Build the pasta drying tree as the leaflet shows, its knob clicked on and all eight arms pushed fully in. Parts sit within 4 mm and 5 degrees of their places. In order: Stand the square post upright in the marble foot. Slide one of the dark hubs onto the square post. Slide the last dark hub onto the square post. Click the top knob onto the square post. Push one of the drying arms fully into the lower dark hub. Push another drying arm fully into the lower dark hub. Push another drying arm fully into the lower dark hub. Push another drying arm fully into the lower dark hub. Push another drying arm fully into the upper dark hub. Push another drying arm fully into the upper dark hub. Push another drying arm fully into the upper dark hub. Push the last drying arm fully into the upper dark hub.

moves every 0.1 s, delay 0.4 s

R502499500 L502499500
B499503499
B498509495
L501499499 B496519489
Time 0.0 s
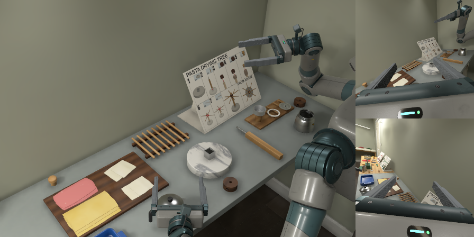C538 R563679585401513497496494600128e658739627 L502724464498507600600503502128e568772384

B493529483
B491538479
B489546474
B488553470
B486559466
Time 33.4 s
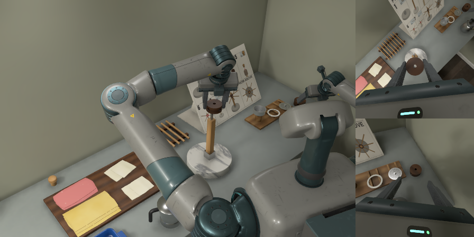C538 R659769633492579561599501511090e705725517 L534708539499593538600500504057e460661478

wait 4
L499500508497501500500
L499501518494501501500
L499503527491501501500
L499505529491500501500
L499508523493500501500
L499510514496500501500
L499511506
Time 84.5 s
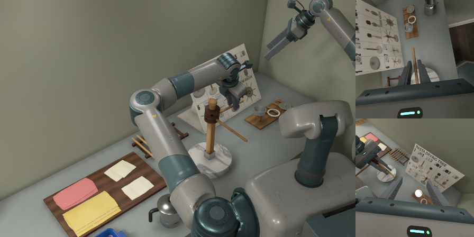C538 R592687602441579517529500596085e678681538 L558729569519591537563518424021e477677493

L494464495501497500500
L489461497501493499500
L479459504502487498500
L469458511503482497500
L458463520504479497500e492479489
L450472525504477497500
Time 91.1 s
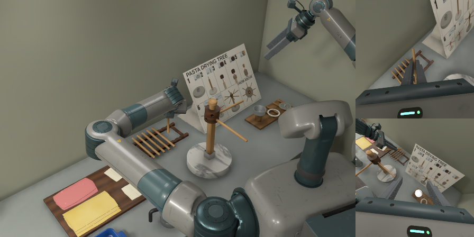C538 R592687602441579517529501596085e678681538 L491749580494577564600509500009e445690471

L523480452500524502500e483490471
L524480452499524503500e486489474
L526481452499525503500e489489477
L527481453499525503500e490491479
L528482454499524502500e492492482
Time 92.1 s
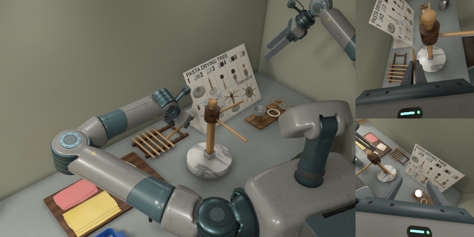C538 R592687602441579517529500596085e678681538 L510731542530578555575517436009e429679446

hold
hold
hold
hold
hold
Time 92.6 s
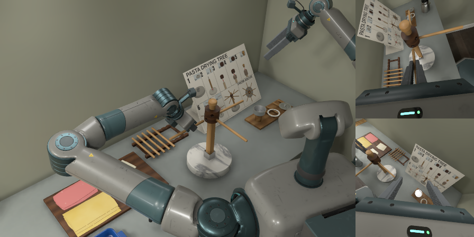C538 R592687602441579517529500596085e678681538 L516728533536579550563518425009e428676443

hold
hold
L501499499
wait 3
L505499502
L509499505501500499500
L511499507
L511499507
L511499508500500500500
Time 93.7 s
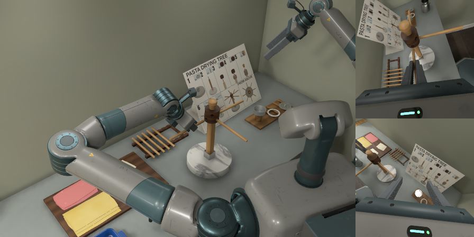C538 R592687602441579517529500596085e678681538 L516728534536579550563518425009e428676443

L512499509499500501500
L512498509
L510498507499501502500
L505499503500500500500
L500500499501500499500
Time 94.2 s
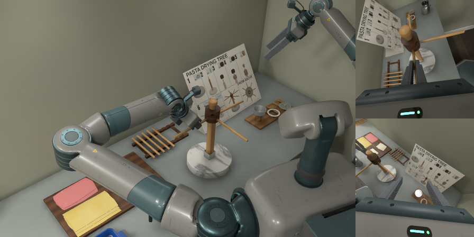C538 R592687602441579517529500596085e678681538 L521728537537579550563518425009e431676449

L498501497502500498500
L497501496502500498500
hold
hold
hold
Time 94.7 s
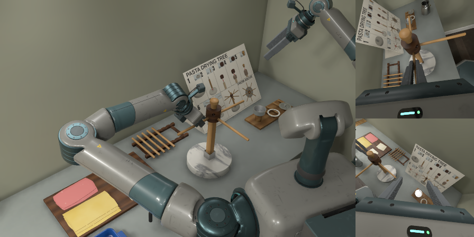C538 R592687602441579517529500596085e678681538 L523728539536579549563518425009e433675452

hold
hold
L500499499500500500512
hold
hold
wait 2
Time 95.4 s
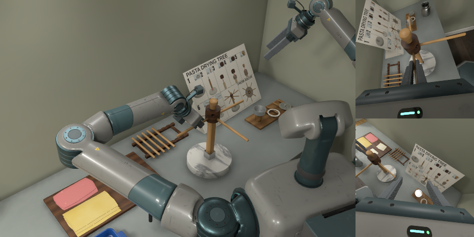C538 R592687602441579517529500596085e678681538 L523728539538578550563518425010e431677450

hold
L498489496e500493497
L495478494500500500497e499487493
L493469493500498500500
L490468496499495499500
L485467504498489499500
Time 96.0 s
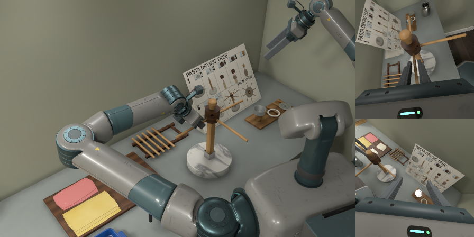C538 R592687602441579517529500596085e678681538 L523727539538578550563518425021e431676450

L478467513497484498500
L472471524496480498500
L468479532496478497500
L467492537496477498500e512490515
L468504540496477498500e513494519
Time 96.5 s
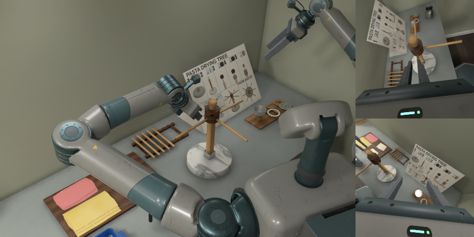C538 R592687602441579517529500596085e678681538 L517714539533578553571516432018e432669447

L470515539496477498500e514498522
L472522537496477498500
L474529535496477498500
L476534532496477498500
L479537530496477498500
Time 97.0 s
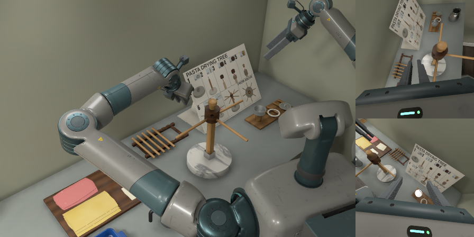C538 R592687602441579517529500596085e678681538 L504711555519581555590509457018e436665453

L481540528496477498500
L483541526497477498500
L484543524497477498500
L485544522497477498500e522517530
L486546521496477498500
